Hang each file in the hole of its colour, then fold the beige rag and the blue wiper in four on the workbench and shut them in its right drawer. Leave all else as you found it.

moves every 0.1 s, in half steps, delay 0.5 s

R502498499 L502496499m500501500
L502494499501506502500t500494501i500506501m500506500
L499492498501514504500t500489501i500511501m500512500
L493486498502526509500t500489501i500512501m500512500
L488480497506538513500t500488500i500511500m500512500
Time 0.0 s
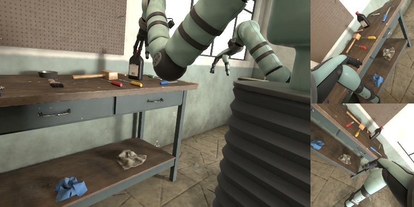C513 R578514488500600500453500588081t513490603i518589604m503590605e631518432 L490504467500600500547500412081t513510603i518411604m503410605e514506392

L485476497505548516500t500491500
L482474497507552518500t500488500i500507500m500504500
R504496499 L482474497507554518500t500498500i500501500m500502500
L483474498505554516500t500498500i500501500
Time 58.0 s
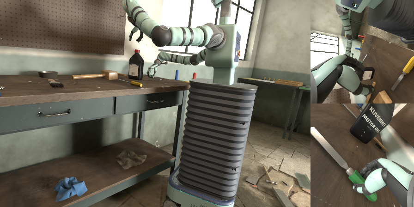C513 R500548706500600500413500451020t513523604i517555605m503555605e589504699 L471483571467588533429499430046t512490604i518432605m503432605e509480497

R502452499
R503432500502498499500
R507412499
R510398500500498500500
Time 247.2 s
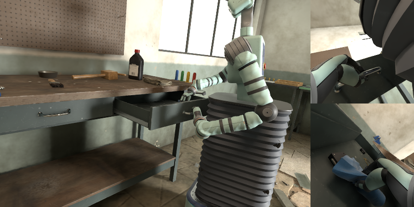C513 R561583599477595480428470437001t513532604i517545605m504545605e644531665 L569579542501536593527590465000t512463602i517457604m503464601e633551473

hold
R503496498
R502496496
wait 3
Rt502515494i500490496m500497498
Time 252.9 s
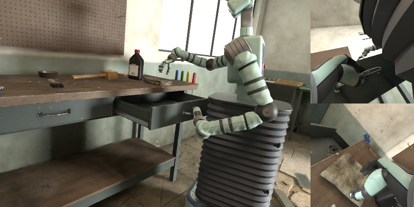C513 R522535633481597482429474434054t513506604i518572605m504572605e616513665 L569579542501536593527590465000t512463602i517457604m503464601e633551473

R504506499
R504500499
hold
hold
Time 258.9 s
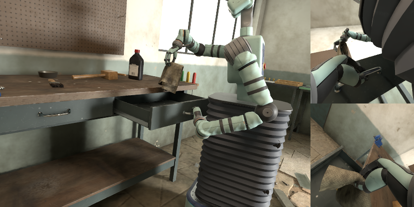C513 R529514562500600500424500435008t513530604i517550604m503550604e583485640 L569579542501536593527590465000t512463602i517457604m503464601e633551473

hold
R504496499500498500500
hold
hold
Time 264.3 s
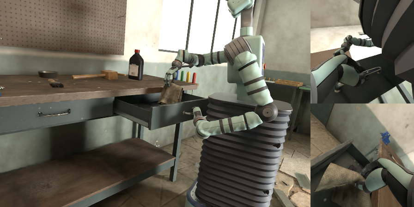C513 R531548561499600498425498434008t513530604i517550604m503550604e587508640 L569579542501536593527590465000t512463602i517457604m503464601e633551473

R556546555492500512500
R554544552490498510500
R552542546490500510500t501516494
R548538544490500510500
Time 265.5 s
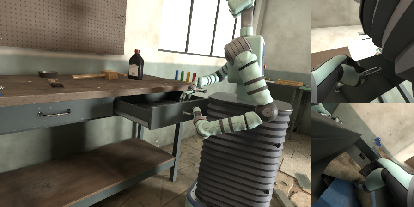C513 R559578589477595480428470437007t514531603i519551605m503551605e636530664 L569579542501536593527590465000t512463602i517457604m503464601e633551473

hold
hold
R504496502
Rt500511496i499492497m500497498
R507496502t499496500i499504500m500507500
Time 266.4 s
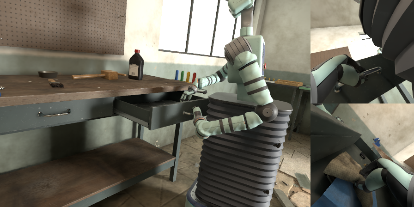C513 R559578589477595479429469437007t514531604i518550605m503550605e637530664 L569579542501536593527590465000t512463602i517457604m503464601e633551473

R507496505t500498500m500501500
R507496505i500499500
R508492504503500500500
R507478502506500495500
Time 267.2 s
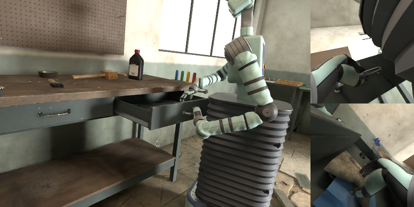C513 R561577591477595480429470437043t513512605i518567605m503567605e639529665 L569579542501536593527590465000t512463602i517457604m503464601e633551473

R483392478512518486500
R475384472510526487500
R472384468508530488500
R478402472505524491500
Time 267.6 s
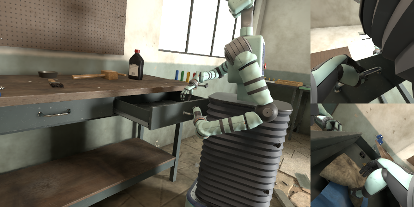C513 R561566592488599489425484436042t513512605i518566605m503567605e631521668 L569579542501536593527590465000t512463602i517457604m503464601e633551473

R487428480503518495500
R495460491 Li498519489m501503498
hold
R504496502500500500500
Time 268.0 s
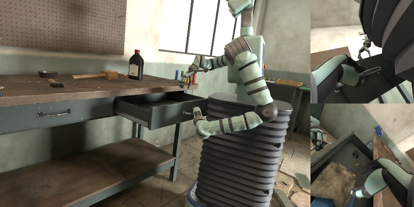C513 R556542586497600498413497450042t513512605i518566605m503567605e610505665 L569579542501536593527590465000t512463602i517457604m503464601e633551473

hold
hold
hold
L502492503
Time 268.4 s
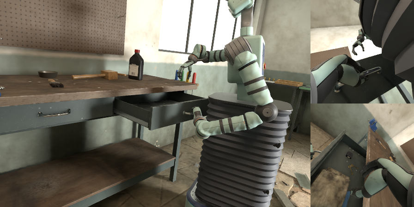C513 R553532583500600500410500457042t513512605i518566605m503567605e603496662 L569579542501536593527590465000t512463602i518457604m503464601e633551473

L496492508
L485492520500500503500
L471490534502500503500i498517490
L455490546505500506500t505474485i498515491
L447492555506500508500t505475486
L437492565509500511500
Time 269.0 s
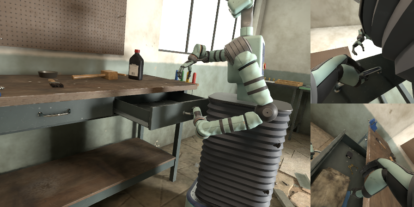C513 R554532583500600500410500457042t513512605i518566605m503567605e603496662 L568579542501536593527590465000t512462602i518458604m503464601e632552473

L434490568510500513500i498516491
L434490568510500513500
L434492568510500513500
L434492568510500513500
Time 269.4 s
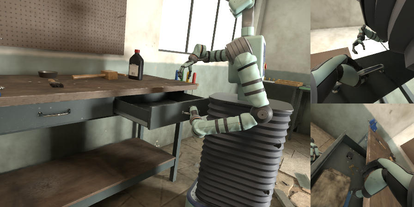C513 R554532583500600500410500457042t513512605i518566605m503567605e603496662 L562579549500532595524592469000t512462602i518460603m504466601e624557479

L434490568510500515500
L434490568510500515500
R501498502 L434492568510500513500
L435492567509500511500
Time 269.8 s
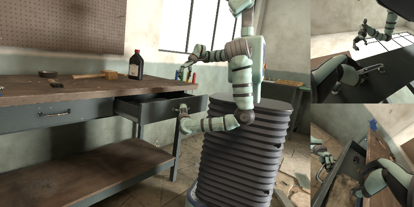C513 R554532584500600500410500457042t513512605i518566605m503567605e603496662 L548578563498524597516596477000t512459601i518459604m504468599e609563490

L442492562507498509500t505478487m500500502
L450492553505498506500
L456492545501500504500
L463492540500500503500
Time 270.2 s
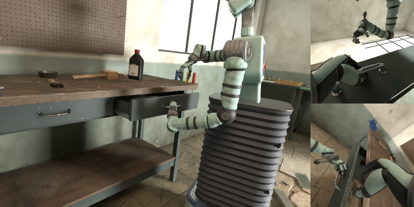C513 R554532583500600500410500457042t513512605i518566605m503567605e603496662 L536578575496516599507599484000t512459601i518460604m504468599e596564500

L466492535i498517491
L476492527
L482492519
Lt505477486i498517490
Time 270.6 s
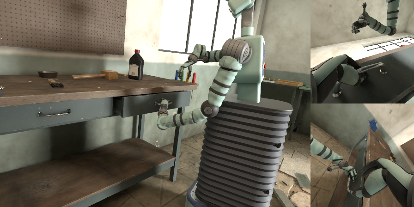C513 R554532584500600500410500457042t513512605i518566605m503567605e603496662 L523577588495509599501600491000t511458601i518460603m505468599e575560513

hold
Lm500500501
hold
hold
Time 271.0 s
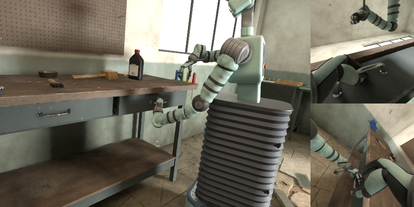C513 R554532584500600500410500457042t513512605i518566605m503567605e603496662 L517577594495509599500600491000t511458601i518461604m505469599e567556518

L497492505
L493492508
L493494511
L492492512
L490492513e481484521
L490492513e476482521
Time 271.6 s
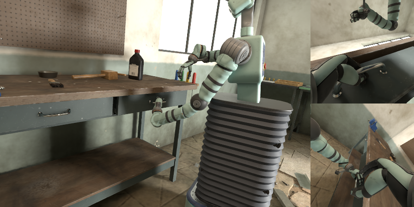C513 R554532584500600500410500457042t513512605i518566605m503567605e603496662 L516577594495509599500600491000t511458601i518461604m505469599e567556518

L490492513e474482518
L490492510
L490494510
L492492509
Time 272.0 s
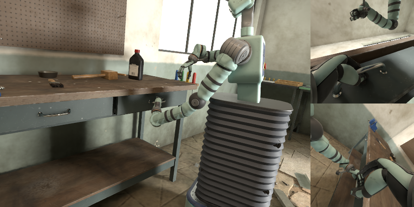C513 R554532583500600500410500457042t513512605i518566605m503567605e603496662 L514577596495509599500600491000t511458601i518461604m505468599e564554521

L492492509
L490494510
L503494500
hold
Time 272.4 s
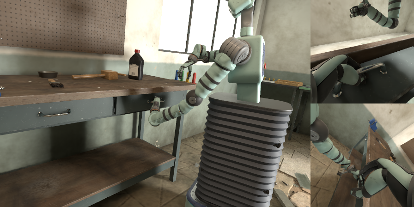C513 R554532584500600500410500457042t513512605i518566605m503567605e603496662 L512577598495509599500600491000t511458601i518461604m504468599e560551524

hold
hold
hold
hold
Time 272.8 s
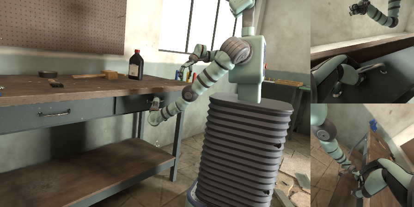C513 R554532583500600500410500457042t513512605i518566605m503567605e603496662 L512577598494509599500600491000t511458601i518461604m504468599e557549524

L503490498
L505490496t504487493i499509495m499495503
L509492495t502508501i500492500m498482505
L511492491t502525503i501478502m498471506
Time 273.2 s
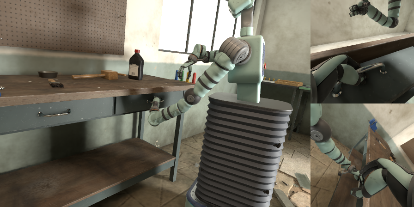C513 R554532584500600500410500457042t513512605i518566605m503567605e603496662 L512577598495509599500600491000t511457601i518461604m504468599e559551524

L511492491t502529503i501482501m499473506
L509494493t500532503i500485500m499479505
Lt500513501m501487501
L503496498t500503500i500496500m501494500
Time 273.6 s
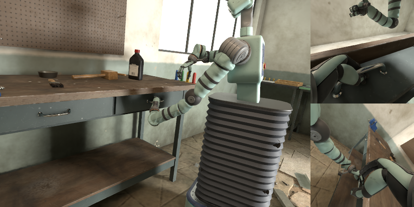C513 R553533584500600500410500457042t513512605i518566605m503567605e603496662 L512577598495509599500600491000t511458601i516458604m504467599e561552523

L505496491m501496500
L514496479t500498500e516516475
L523494459498500501500
L532492441496500501500t500503500i500496500m500497500
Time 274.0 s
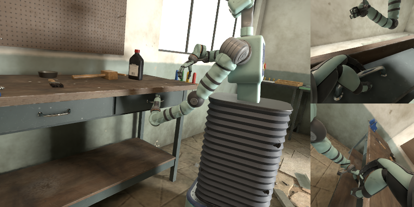C513 R554532583500600500410500457042t513512605i518566605m503567605e603496662 L514577597495509599500600491036t513487604i517438605m503440605e563553522

L536486423490500500500t500508500i500491500m500491500
L539478410483500498500t500511500i500488500m500489500
L541472404478500497500
L538470406475500497500
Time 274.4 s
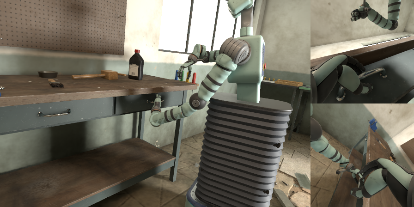C513 R553533584500600500410500457042t513512605i518566605m503567605e603496662 L516577592495510599500599490037t513485604i517437605m504436605e569558516

L528476426479500499500
L521482453487502500500
L511490478494502499500
L503496495
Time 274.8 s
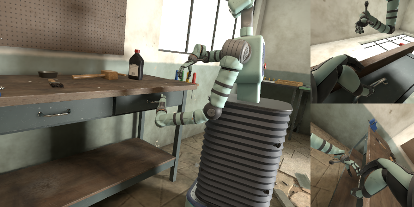C513 R554532584500600500410500457042t513512605i518566605m503567605e603496662 L524573573494523597501597477056t513495604i517426605m504426605e587564499

hold
hold
hold
hold
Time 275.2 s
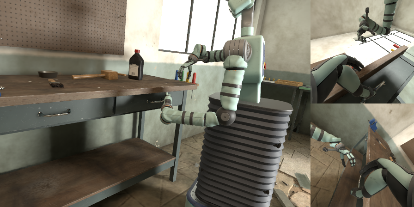C513 R554532583500600500410500457042t513512605i518566605m503567605e603496662 L528570561495534594502594466059t513497604i517424605m504425605e594564487

hold
L502498499
hold
hold
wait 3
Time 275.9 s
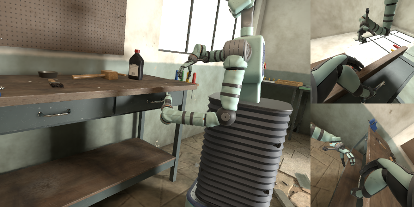C513 R554532584500600500410500457042t513512605i518566605m503567605e603496662 L528570561495534594502594466059t513497604i517424605m504425605e594564487

hold
hold
hold
hold
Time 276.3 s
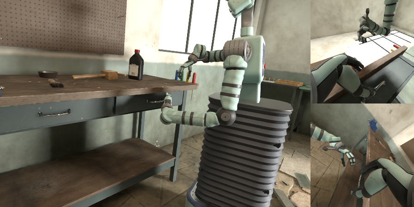C513 R554532584500600500410500457042t513512605i518566605m503567605e603496662 L528570561495534594502594466059t513497604i517424605m504425605e594564487

hold
hold
hold
hold
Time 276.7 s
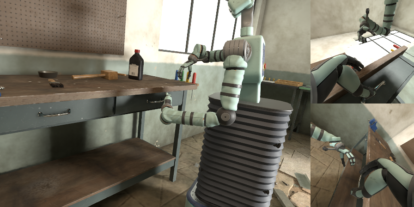C513 R553532584500600500410500457042t513512605i518566605m503567605e603496662 L528570561495534594502594466059t513497604i517424605m504425605e594564487

done
